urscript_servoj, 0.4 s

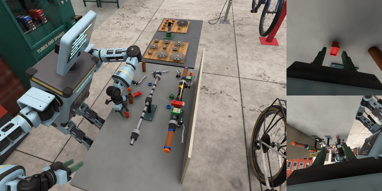R joints 101 105 -71 107 -33 79 82, 358 -432 229, 17 78 -60, -97 1 -25, 52. L joints 125 16 -110 122 -109 75 -70, 397 29 45, 26 0 -97, 0 100 0, 50. Torso joints 388. Base. Camera 798 -620 987, -25 65 -72, 95 30 -6
servoj([1.7578, 1.8322, -1.2323, 1.8706, -0.5749, 1.3715, 1.4250]) # right
rq_move(135) # right
servoj([2.1893, 0.2769, -1.9281, 2.1358, -1.9059, 1.3132, -1.2132]) # left
rq_move(139) # left
set_torso([0.388])
set_base([0.000, 0.000, 0.0000])

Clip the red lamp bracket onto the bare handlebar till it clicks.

servoj([2.1784, 0.2729, -1.9359, 2.1279, -1.9190, 1.3115, -1.2040]) # left
rq_move(232) # left
